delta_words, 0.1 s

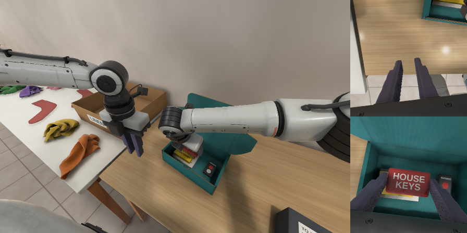R 67 417 320, 29 88 37, 80 -1 -60, 85. L -138 348 252, 0 100 0, 93 0 -35, 25. Base. Camera 510, 0 61 79, 100 0 0

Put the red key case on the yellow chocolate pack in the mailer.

R left 2 down 34 away 2 tipaway 0 close 4 L right 1 B500500500
